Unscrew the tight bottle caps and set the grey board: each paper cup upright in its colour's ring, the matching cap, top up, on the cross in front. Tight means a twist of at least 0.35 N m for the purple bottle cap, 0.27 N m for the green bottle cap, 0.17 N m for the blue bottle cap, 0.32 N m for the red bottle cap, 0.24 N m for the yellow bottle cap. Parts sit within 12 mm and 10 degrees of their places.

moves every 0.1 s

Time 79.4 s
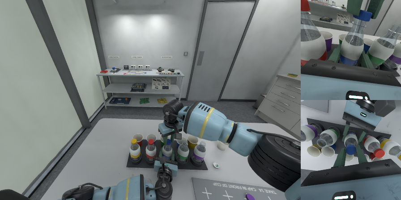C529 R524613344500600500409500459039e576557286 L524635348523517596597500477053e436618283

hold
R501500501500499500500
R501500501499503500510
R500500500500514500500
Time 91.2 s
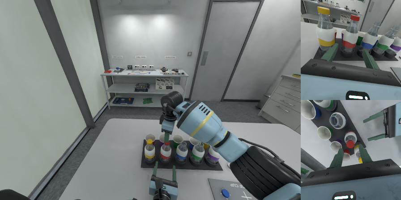C529 R523603344501600500462501408047e569569285 L519632325522518596597500477076e429623273

hold
hold
hold
R498500500
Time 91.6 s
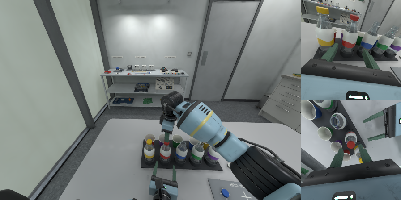C529 R522603344501600500462501408047e569568285 L518632325522518596597500477076e429623273

hold
hold
R500501500 L501500502
R500505500 L501501511
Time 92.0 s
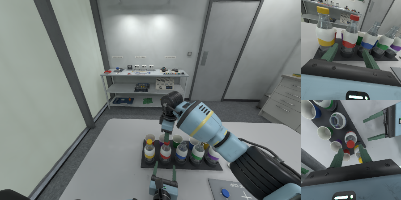C529 R522603344501600500462501408047e569569285 L518632325522518596597500477076e429623273

R499510500 L502502522
R500514501 L504503531
R500516501500500501500 L505503534500500500497
R500516500 L505504531
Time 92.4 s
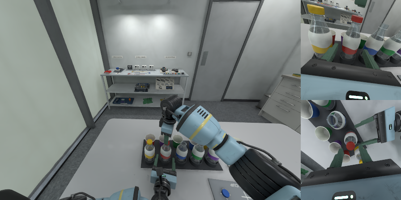C529 R522609344500600500462500408047e569571285 L520633337522517596597500478075e431621278

R500514500 L505504527500500500496
R500511500 L505504522
R500509500 L505503519500500500484
L503502511
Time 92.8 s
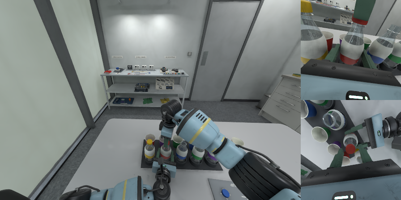C529 R522614344500600500462500408047e569574284 L522635347522517596597500478059e435619282

hold
hold
L499501500500500500494
hold
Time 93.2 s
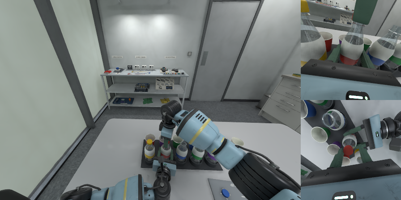C529 R522614344500600500462500408047e569574284 L522635348522517596597500478055e435619282

R500500500499500500460 L500501500500500500492
R500500500499500500460
R499500500500500500460 L500501501
R498501499500499500470
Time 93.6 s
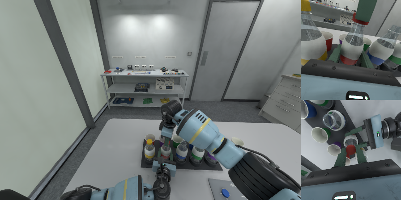C529 R523614344500600500461500408029e569574284 L522635348522517596597499478053e435619282

R498501499500497500500
R498501499499485501500
R498501499499471501500
R499501499500455501500
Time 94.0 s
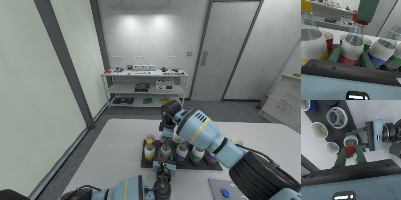C529 R523614344500600500480500402029e569573284 L522635348520517596598500479053e435619282

R499501499499445501500
R499501499499440501500
R498501498499441501500
R499501498498442501500
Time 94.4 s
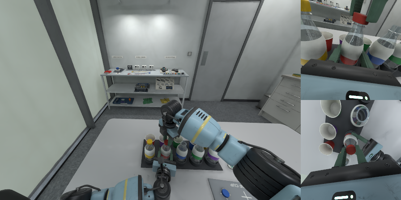C529 R523614345500600501559501419029e571569285 L522635348522517596598500478053e435619282

R499501498498441500500
R499501498498441500500
R499501497498441500500
R499501497498441501500
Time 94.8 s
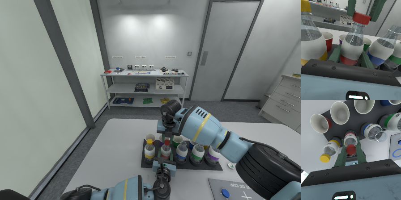C529 R522614345501600501598500481029e572566286 L522635348522516596597500478053e435619282

R500501498498441501500
R500501498498441500500
R500501498498442500500
R500501497498442501500
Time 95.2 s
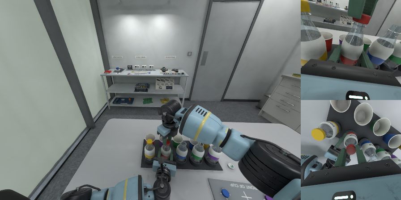C529 R522614345501600502571498570029e573563286 L522635348522517596597501477052e435619282

R500501497498442501500
R500501497497441500500e499499500
R500501498497441500500
R500501498497442500500
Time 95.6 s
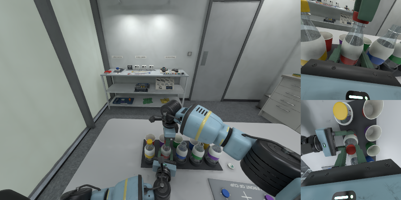C529 R522614345500600502494498600029e574562286 L522635348522517596597500478053e435619282

R501501498497441500500
R501501497497441499500
R501501498498442499500
R501501498498442499500
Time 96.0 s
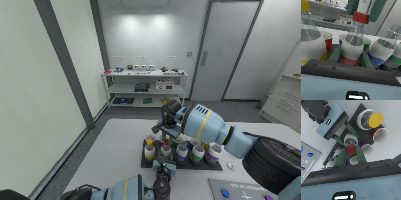C529 R522614344499600502420498560029e574560286 L522635348522518596597499478053e435619282

R501501498498442499500
R501501499498442499500
R501501499499443499500
R500501499499451499500
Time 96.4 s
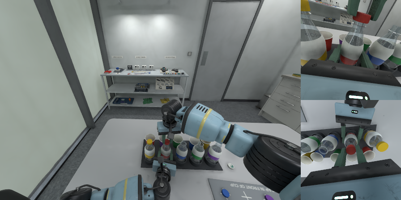C529 R522614344499600501402499479029e574559286 L522635348522517596597499478053e435619282

R500501499499462499511
R500501499499479499500
hold
R500500500500499500500
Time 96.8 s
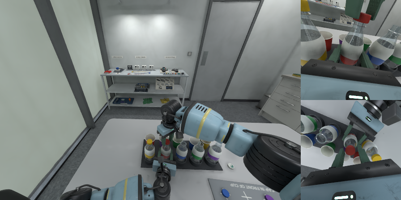C529 R522614344500600500416500446040e574558287 L522635348522518596597500478052e435619282

R500500501500502500500
R500500501500515500500
R500500500500529500500
R500501500500543499500
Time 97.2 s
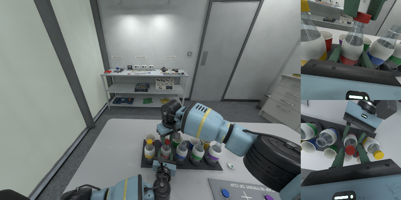C529 R522614344500600500406500466040e574558287 L522635348522518596597500478052e435619282

R500501501500554499500
R500500501500558500500
R500500500500558500500e500507499
R500500500500558500500
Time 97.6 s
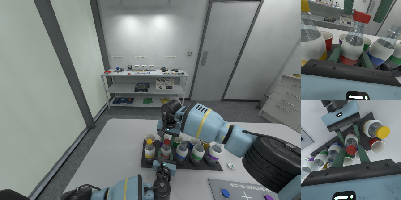C529 R522614344500600500411500546040e574560286 L522635348522518596597500477052e435619282

R500501500500559499500
R500500501500559499500
R500501500500558499500
R500500500501558499500
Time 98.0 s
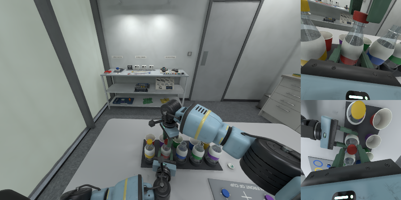C529 R522614344500600499478501598040e573562286 L522635348522518596597500477052e435619282

R500500500501559500500
R500500500500559500500
R501501501500559500500
R500500501500558499500
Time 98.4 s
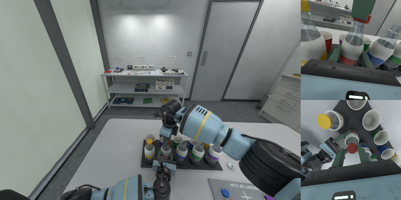C529 R522614344500600500561500580040e573563286 L522635348522518596597500478052e435619282

R500500500500559499500
R499500500500558499500e498507498
R500501500501558500500
R500501501501559500500
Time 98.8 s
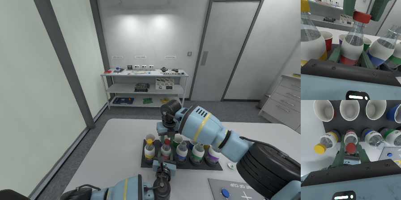C529 R522614344500600500599500515040e572566286 L522635348522518596597500478052e435619282

R500500501500558499500
R500500500500558499500
R500500500500559500500
R500500500500559500500
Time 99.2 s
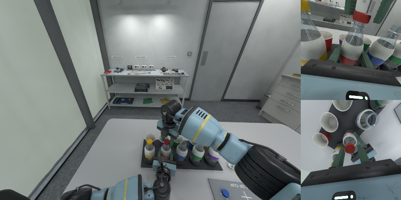C529 R522614344500600500568500426040e572568285 L522635348522518596597499477052e435619282

R500500500500558500500e495510498
R500500501500558499500
R499501500500557499500
R500501501500549500500
